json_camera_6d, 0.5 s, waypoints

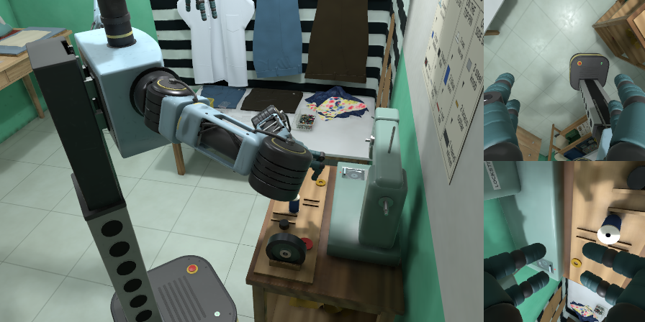R 186 50 1064, 54 66 52, -82 28 49, 34, tips 18 -25 109, 19 25 110, -19 25 110, -19 -25 110. L -135 -495 1262, 5 80 59, 48 50 -72, 112, tips 19 66 131, 19 -66 131, -19 -66 131, -19 66 131. Base. Camera 819, -5 -80 -59
{"right": {"position": [0.186, 0.050, 1.064], "rotation": [-0.178, 0.698, -0.694, -0.822, 0.281, 0.494], "gripper": 0.034, "thumb": [0.018, -0.025, 0.109], "index": [0.019, 0.025, 0.110], "middle": [-0.019, 0.025, 0.110], "ring": [-0.019, -0.025, 0.110]}, "left": {"position": [-0.135, -0.495, 1.262], "rotation": [0.874, -0.324, 0.362, 0.483, 0.498, -0.721], "gripper": 0.112, "thumb": [0.019, 0.066, 0.131], "index": [0.019, -0.066, 0.131], "middle": [-0.019, -0.066, 0.131], "ring": [-0.019, 0.066, 0.131]}, "base": [0.000, 0.000, 0.000]}

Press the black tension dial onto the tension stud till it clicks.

{"right": {"position": [0.124, 0.117, 1.065], "rotation": [-0.255, 0.713, -0.653, -0.962, -0.116, 0.249], "gripper": 0.034, "thumb": [0.018, -0.026, 0.110], "index": [0.019, 0.026, 0.110], "middle": [-0.019, 0.026, 0.110], "ring": [-0.019, -0.025, 0.110]}, "left": {"position": [-0.135, -0.495, 1.261], "rotation": [0.874, -0.324, 0.362, 0.483, 0.498, -0.720], "gripper": 0.112, "thumb": [0.019, 0.066, 0.131], "index": [0.019, -0.066, 0.131], "middle": [-0.019, -0.066, 0.131], "ring": [-0.019, 0.066, 0.131]}, "base": [0.000, 0.000, 0.000]}
